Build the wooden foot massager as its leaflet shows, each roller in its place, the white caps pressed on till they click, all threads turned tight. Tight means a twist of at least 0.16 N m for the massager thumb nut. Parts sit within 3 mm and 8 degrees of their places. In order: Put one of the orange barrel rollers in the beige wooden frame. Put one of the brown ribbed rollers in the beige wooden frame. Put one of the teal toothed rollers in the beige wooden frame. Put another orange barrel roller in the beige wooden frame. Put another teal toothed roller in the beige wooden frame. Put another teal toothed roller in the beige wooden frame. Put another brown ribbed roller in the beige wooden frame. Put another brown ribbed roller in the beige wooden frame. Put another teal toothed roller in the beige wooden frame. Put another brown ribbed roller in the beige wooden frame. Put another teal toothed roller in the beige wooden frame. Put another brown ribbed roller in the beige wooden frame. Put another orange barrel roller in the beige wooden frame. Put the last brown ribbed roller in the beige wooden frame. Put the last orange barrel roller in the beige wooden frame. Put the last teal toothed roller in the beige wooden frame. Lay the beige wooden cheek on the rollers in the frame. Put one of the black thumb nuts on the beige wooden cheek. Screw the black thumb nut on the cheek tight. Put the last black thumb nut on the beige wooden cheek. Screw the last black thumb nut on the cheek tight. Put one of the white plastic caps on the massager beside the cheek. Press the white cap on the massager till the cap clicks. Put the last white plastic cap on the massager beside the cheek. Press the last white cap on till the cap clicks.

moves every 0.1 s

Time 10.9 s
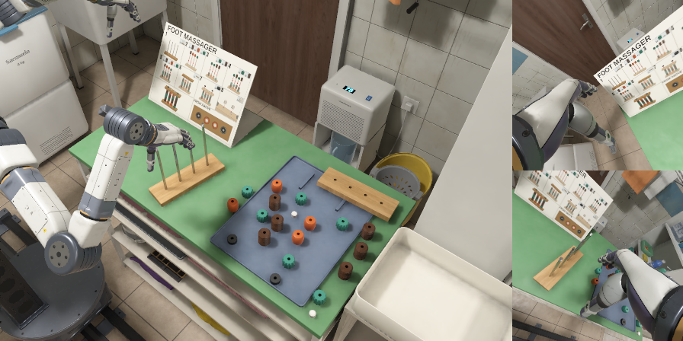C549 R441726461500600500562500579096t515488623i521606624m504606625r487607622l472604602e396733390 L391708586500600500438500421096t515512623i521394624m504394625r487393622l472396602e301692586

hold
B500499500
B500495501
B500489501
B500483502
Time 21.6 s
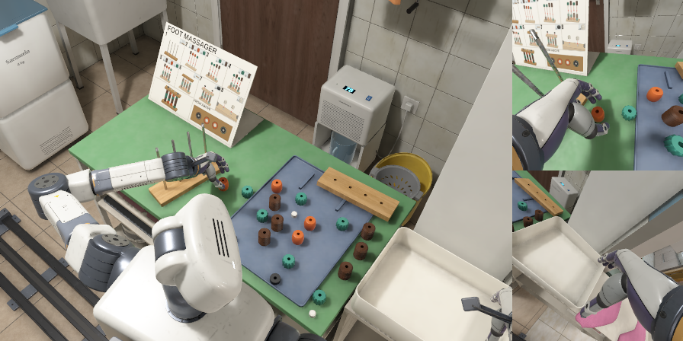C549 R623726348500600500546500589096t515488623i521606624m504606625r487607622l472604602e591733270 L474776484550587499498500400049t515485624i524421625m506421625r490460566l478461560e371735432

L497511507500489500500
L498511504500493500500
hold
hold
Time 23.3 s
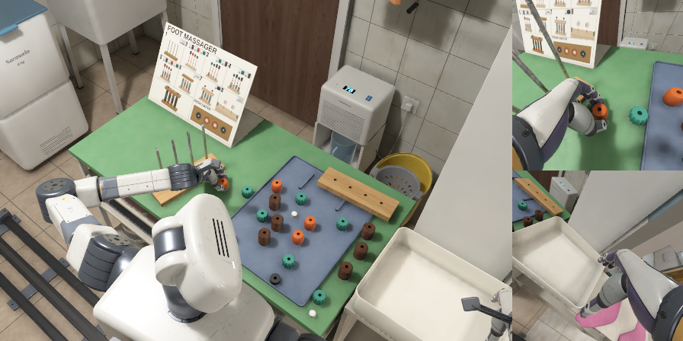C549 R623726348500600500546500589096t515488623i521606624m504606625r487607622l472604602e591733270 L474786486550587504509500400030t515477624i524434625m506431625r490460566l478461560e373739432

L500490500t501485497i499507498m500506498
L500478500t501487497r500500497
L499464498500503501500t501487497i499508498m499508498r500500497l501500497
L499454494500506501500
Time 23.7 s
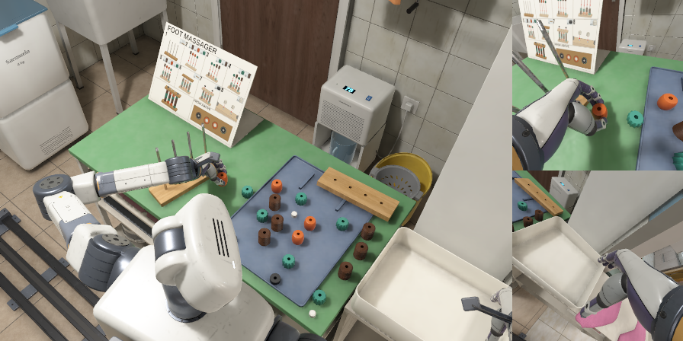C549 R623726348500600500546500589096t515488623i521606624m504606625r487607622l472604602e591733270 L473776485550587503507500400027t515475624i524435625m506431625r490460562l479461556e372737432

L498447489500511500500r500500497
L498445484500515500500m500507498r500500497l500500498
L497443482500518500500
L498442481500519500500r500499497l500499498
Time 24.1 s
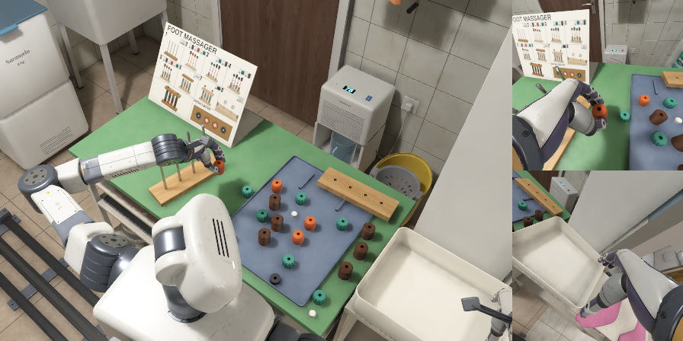C549 R623726348500600500546500589096t515488623i521606624m504606625r487607622l472604602e591733270 L473754479549587494487500401027t515475624i524435625m506432625r490460559l479461554e368727431

L497443482500519500500e491476497
L496445483499519500500
L490450489499520500500t502486497r500499499l500499499
L483456496499520499500
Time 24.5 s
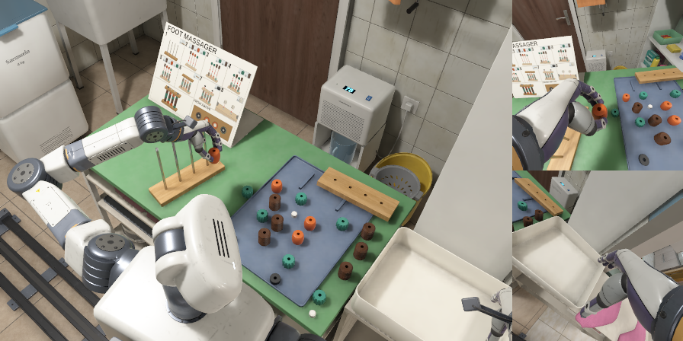C549 R623726348500600500546500589096t515488623i521606624m504606625r487607622l472604602e591733270 L470734473545587481462500408027t515475624i524435625m506432625r490459557l478459552e365720430

L471467509500521499500
L462479519500521499500r499499499l500499499
L455492528500520500500
L453498531499519500500
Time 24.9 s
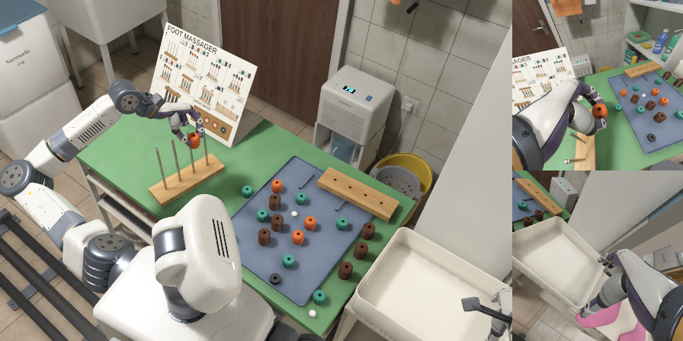C549 R623726348500600500546500589096t515488623i521606624m504606625r487607622l472604602e591733270 L455726480539587469439500421027t515475624i524435626m506432625r490458556l478458551e362717427

L454501532500518500500
L459503529500516500500
L470509520500512501500
L482512512500507501500
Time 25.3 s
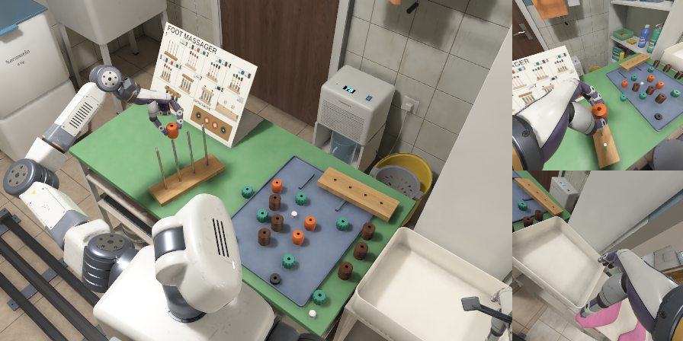C549 R623726348500600500546500589096t515488623i521606624m504606625r487607622l472604602e591733270 L440728489533586462425500434027t515475624i524435626m506432625r490458556l478458551e364718429

L493511504
hold
hold
hold
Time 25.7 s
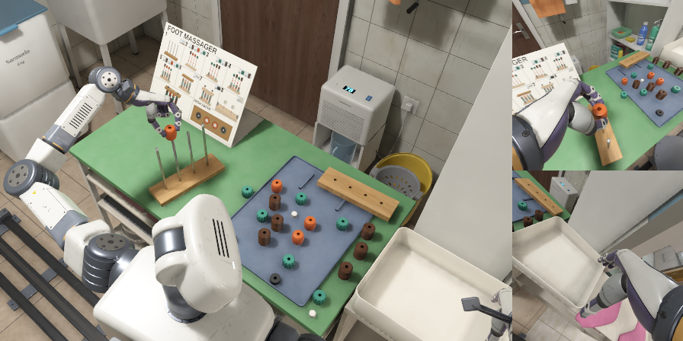C549 R623726348500600500546500589096t515488623i521606624m504606625r487607622l472604602e591733270 L439730490532587462424499435027t515475624i524435626m506432625r490458556l478458551e364719429

hold
L500501501500500498500
L500503500500500497500
L500504500500500496500
L500505500500500496500
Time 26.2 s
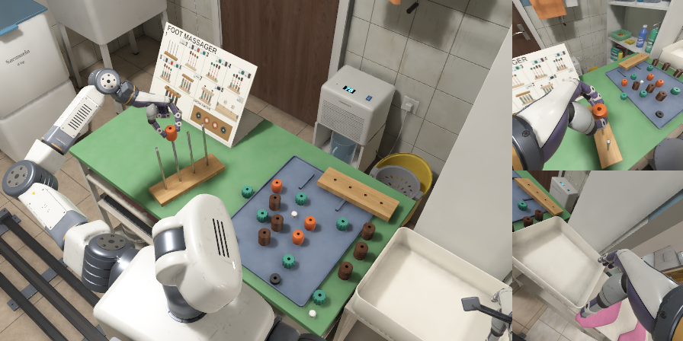C549 R623726348500600500546500589096t515488623i521606624m504606625r487607622l472604602e591733270 L439731490535586462424502435027t515475624i524435626m506432625r490458556l478458551e363719428

L500506500
L500508500499500498500
L500509499
L500513500
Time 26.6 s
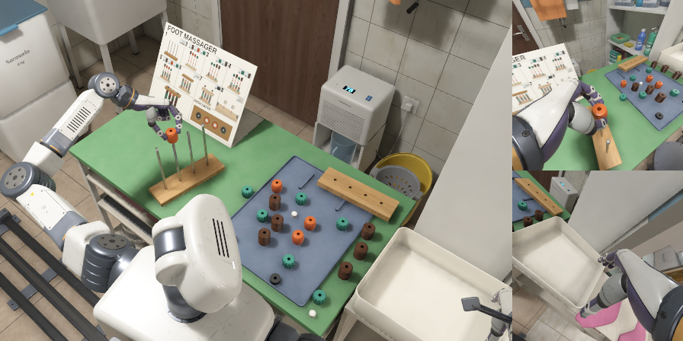C549 R623726348500600500546500589096t515488623i521606624m504606625r487607622l472604602e591733270 L439734490538584461424504435027t515475624i524435626m506432625r490458556l478458551e362719427

L500523500t500487497r500499499
L500534500
L500545500
L500552500
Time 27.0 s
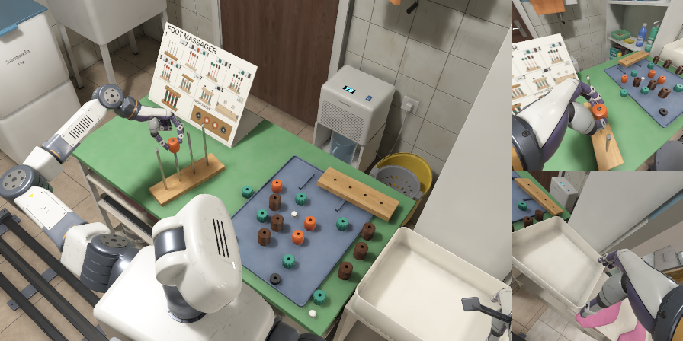C549 R623726348500600500546500589096t515488623i521606624m504606625r487607622l472604602e591733270 L439746490538584461424504435027t515475624i524435625m506432625r490457556l478458551e360721425

L500557500e497505495
L499556500
L499554500
L500551500
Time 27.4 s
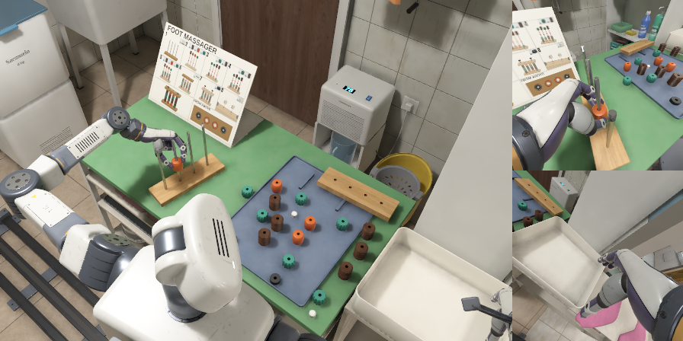C549 R623726348500600500546500589096t515488623i521606624m504606625r487607622l472604602e591733270 L439768489538584461424504436027t515475624i524435625m506432625r490457556l478458551e360724424

L500539500
L500528500
L500514500
hold
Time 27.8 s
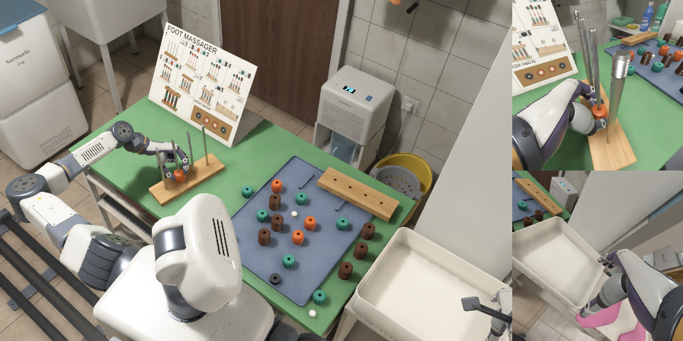C549 R623726348500600500546500589096t515488623i521606624m504606625r487607622l472604602e591733270 L439780490538584461424504435027t515475624i524435625m506432625r490457556l478458551e362728425

hold
hold
L500500500t501493499i499503499m500504499
Lt499500500i500501500m500501500
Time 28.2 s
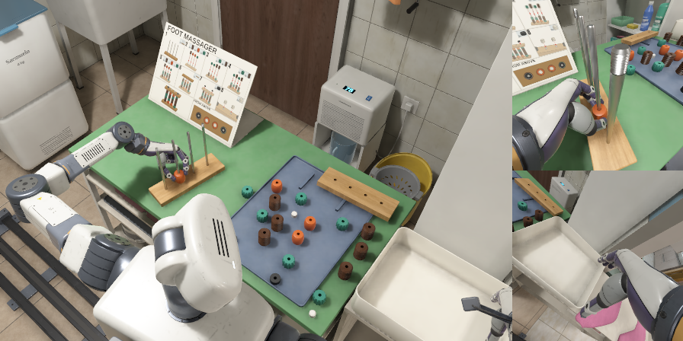C549 R623726348500600500546500589096t515488623i521606624m504606625r487607622l472604602e591733270 L439780490538584461424504435028t515476624i524435625m506432625r490457556l478458551e362728425

Lt500502500i500498500m500498500
L499497501t500504500i500496500m500496500
L495490505t501510500i500485500m500489500r500501502l500501501
L491482511t501509500i500487500r500502506l500500503
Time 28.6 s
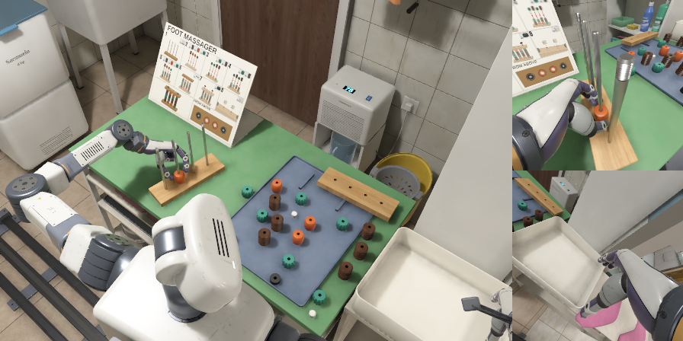C549 R623726348500600500546500589096t515488623i521606624m504606625r487607622l472604602e591733270 L438778491538584461424504435043t515483624i524426626m506424625r490458557l478459551e362728425

L487472516t500505500i500491500m500494500r500501504l500501504
L486462518t500501500r500503504l501502506
L490451513r500501505
L495444506500500501500l501501502
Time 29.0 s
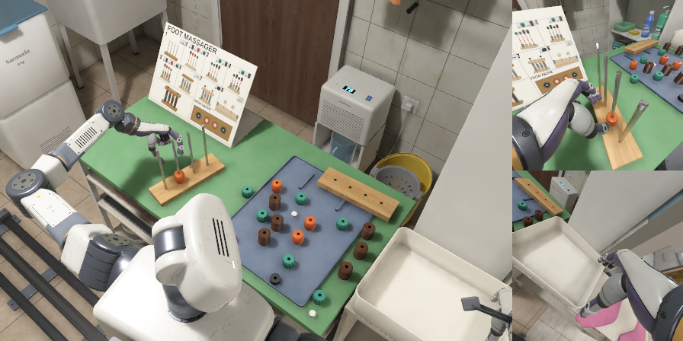C549 R623726348500600500546500589096t515488623i521606624m504606625r487607622l472604602e591733270 L433762496538584461424504435050t515486624i524421626m506421625r490461563l478461558e363726426

L499439501l500500502
L502439499r500500502
L508441498500500501500e506487509
L516446495r500500501l501500501e509490511
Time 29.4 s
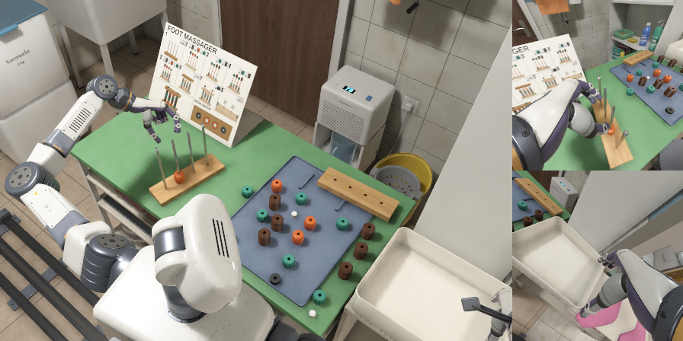C549 R623726348500600500546500589096t515488623i521606624m504606625r487607622l472604602e591733270 L435739496536585461424503435050t515486624i524421626m506421625r490460566l478461559e364721429

L532464488e510495511
L546484483500501501500
L554504480
L554516481
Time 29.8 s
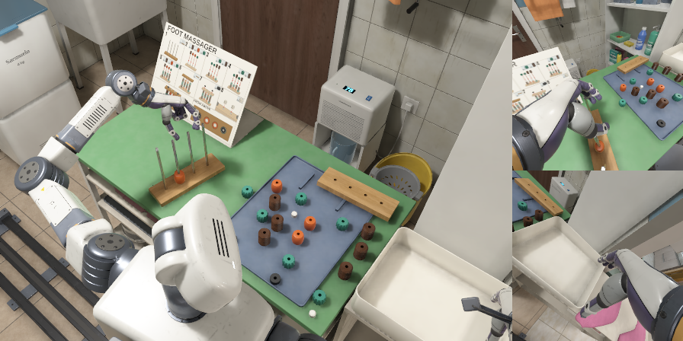C549 R623726348500600500546500589096t515488623i521606624m504606625r487607622l472604602e591733270 L453733490535585461423502436050t515486624i524421626m506421625r490460566l479461559e368721433

L552525481500500501500
L551527481
L551528481
L551529481e520513512
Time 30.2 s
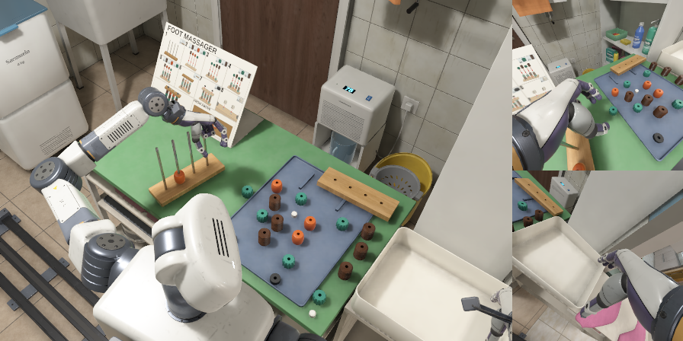C549 R623726348500600500546500589096t515488623i521606624m504606625r487607622l472604602e591733270 L473744482534586461423501436050t515486624i524421626m506421625r490460566l479461559e374726437

L551529482500500500500e523513513
L550529482e525513513
L550529481501500501500
L550529481
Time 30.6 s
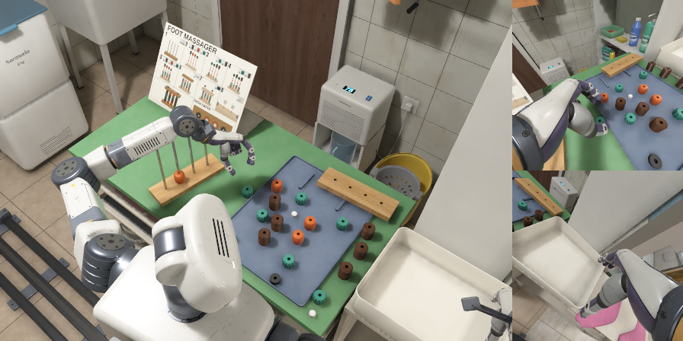C549 R623726348500600500546500589096t515488623i521606624m504606625r487607622l472604602e591733270 L492755476533586461423501436050t515486624i524421626m506421625r490460566l479461559e384732442

L550529481
L549529482
L544530484500500501500
L536531487
